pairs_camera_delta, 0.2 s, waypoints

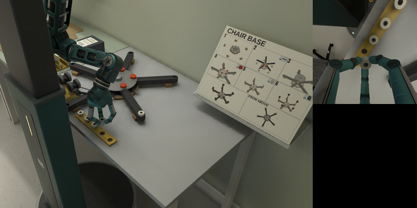R -216 63 1167, -4 79 62, 68 -43 59, 19, tips 0 -17 151, 17 10 152, -15 9 150. Base. Camera 1640, 4 -79 -61

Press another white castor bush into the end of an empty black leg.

position x=+16 y=-27 z=-17 rotation rx=+0.2 ry=-4.7 rz=-3.7 grip=-15 thumb thumb_x=+0 thumb_y=+16 thumb_z=-8 index index_x=-23 index_y=-14 index_z=-14 middle middle_x=+20 middle_y=-11 middle_z=-11 | base forward=+0 left=+0 turn_left=+0.0
